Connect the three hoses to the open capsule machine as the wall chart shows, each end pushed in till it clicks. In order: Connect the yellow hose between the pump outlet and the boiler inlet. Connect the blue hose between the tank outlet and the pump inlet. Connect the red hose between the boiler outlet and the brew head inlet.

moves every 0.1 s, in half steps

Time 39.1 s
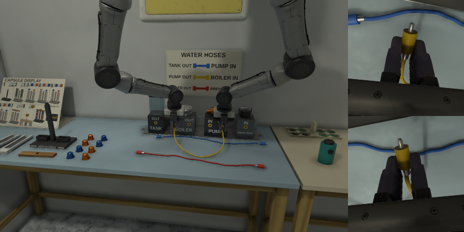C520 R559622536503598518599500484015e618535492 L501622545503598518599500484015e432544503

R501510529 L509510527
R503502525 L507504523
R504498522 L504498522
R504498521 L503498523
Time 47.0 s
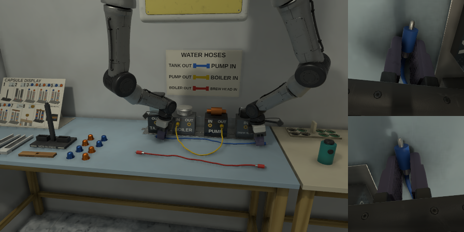C520 R604638526519598498487501401015e623538472 L482638548482598506534500594015e446551490

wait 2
R501494497 L499492498
R499484498500498500500 L497482499500502500500e484498499
R493472499500492500500 L496470500500508500500e472496498
R483464502500484500500 L490464503500514500500
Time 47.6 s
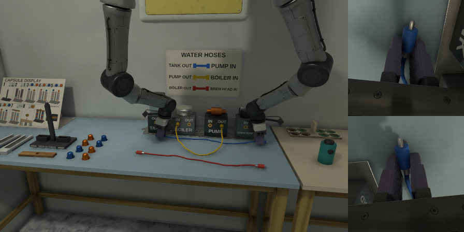C520 R603635526519598499489501401015e625537471 L481634548482598507536500593015e443550489

R472464503500474500500 L486466498500522500500
R463470503497466499500 L481472498500530500500
R457474503498462501500 L477474498500534500500
R457478503500460500500 L476476501500536500500
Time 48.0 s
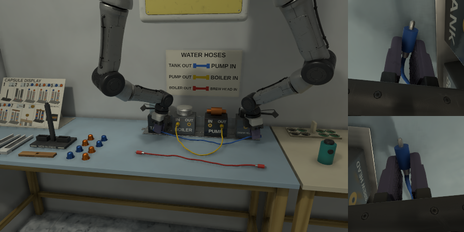C520 R596628527519598503512500401015e627536472 L478628548484598511554500584015e435549488

R459480503500460500500 L479478497500536500500
R459480503500462500500e504494516 L479480497500536500500
R458480505500462500500 L477480498500536500500
R457482503500460500500 L476482501500536500500
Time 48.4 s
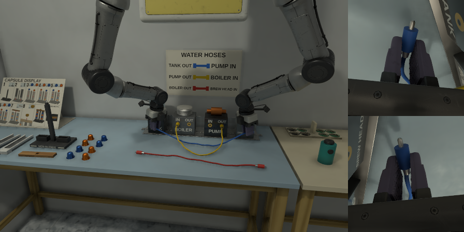C520 R588624527518598508539501408015e628534474 L473623547487598515574500567015e425546488

R456484502500460500500 L479484497500534500500e455478513
R457486503500460500500 L477486498500534500500e455478513
R457486503498460501500 L478486500500536500500
R456488502498462501500 L477488498500536500500
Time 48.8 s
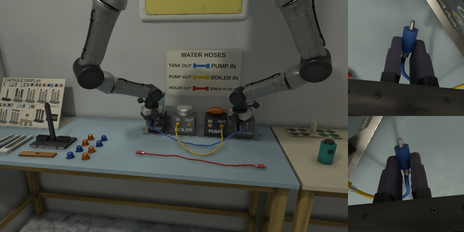C520 R579621528514598512564500423015e627534477 L468620547491598518589500546015e416541491

R458488501500462500500 L479490497500536500500
R456490502500460500500 L479490497499536498500
R457492503500460500500e490498525 L479492497497536499500
R457492503500460500500e491496527 L477492498498534501500
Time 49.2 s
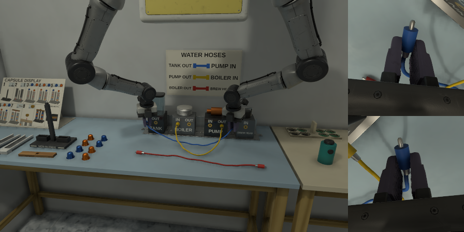C520 R570618528510598516583500444015e625535481 L464618546496598519598500522015e408536492

R457494503500462500500 L478494500500534500500
R456496502499462503500 L479496497500536500500
R456498502499462503500 L478496495500534500500
R462498501500464500500 L480496496500532500500
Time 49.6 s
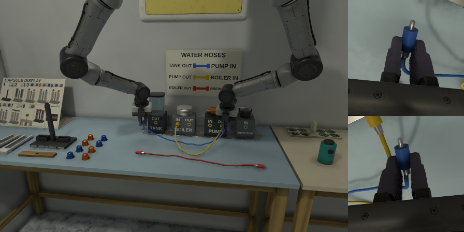C520 R561617529505598518595501470015e622535486 L459617546500598519600500497015e402531494

R471498501500474500500 L486498498500524500500
R480498501500484500500 L491500500500516500500
R492498502500492500500 L496500500
R497500499
